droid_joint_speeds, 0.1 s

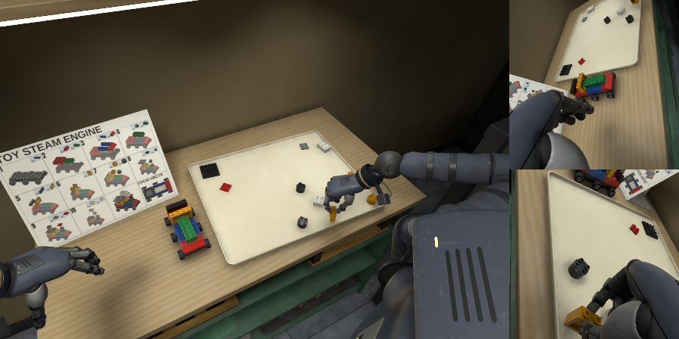R joints 75 132 -96 134 101 -36 -25, 258 -445 67, 0 0 -100, 95 31 0, 2, tips 15 35 123, 16 60 125, 7 44 66, -10 41 58, -21 40 53. L joints 87 23 -53 56 101 -100 -57, 614 130 254, 0 0 -100, 8 100 0, 96, tips 15 12 123, 21 -106 124, 4 -106 125, -13 -107 122, -28 -104 102. Torso joints 635. Base. Camera 216 192 818, 32 -63 -71, -89 -46 2

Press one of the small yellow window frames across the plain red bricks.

[0.05, -0.40, 0.79, -0.09, 0.28, -0.61, 0.39, 1.00, 0.000, 0.000, 0.000, 0.000, 0.000, 0.000, 0.000, 0.000, 0.000, 0.001, 0.005, -0.011, 0.000, 0.000, 0.000, 0.01, -0.03, -0.01, -0.06, -0.01, 0.00, -0.02, 0.00, 0.000, 0.000, 0.000, 0.000, 0.000, 0.000, 0.000, 0.000, 0.000, 0.000, 0.000, 0.000, 0.000, 0.000, 0.000, 0.001, 0.000, 0.000, 0.00]
